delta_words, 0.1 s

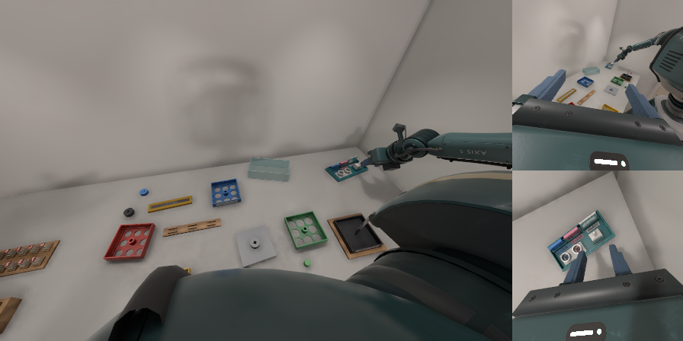R 435 456 493, -1 85 53, 100 0 3, 42. L -422 205 40, 72 7 69, 69 7 -72, 110. Base. Head -25 45. Camera 535, 0 71 71, 100 0 0

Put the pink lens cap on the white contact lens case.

R right 1 up 5 near 30 cw 14 L right 0 B500500500
